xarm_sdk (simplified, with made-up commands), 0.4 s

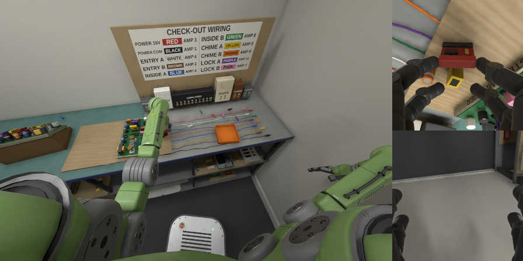R 318 -543 126, 0 0 -100, 98 20 0, 126, tips 18 -74 147, 18 74 147, -18 74 147, -18 -74 147. L 612 270 64, 19 19 -96, -71 70 0, 41, tips 19 28 147, 18 -29 147, -18 -25 146, -18 25 146. Base. Camera 108 5 723, 62 5 -79, 9 -100 0
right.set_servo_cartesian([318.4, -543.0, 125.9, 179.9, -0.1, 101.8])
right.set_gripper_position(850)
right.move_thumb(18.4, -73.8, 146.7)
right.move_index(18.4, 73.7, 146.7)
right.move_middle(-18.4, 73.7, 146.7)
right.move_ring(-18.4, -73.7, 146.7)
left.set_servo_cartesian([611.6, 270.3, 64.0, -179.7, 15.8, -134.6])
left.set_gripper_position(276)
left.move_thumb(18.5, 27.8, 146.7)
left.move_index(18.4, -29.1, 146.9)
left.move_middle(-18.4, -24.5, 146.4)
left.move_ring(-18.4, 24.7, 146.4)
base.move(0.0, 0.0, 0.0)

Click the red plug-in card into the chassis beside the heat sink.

right.set_servo_cartesian([318.8, -542.7, 126.0, 179.9, -0.1, 101.8])
right.move_middle(-18.4, 73.6, 146.7)
left.set_servo_cartesian([611.1, 271.1, 63.5, -179.8, 15.7, -134.4])
left.set_gripper_position(155)
left.move_thumb(18.4, -1.2, 135.0)
left.move_index(18.4, 11.8, 128.5)
left.move_middle(-18.4, 9.3, 131.7)
left.move_ring(-18.4, -9.1, 131.7)
